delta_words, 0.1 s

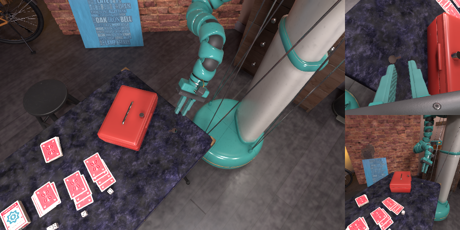R 15 727 398, -45 74 -49, -86 -51 2, 20. Camera 835, -2 89 46, 100 2 0

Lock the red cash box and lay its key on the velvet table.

done
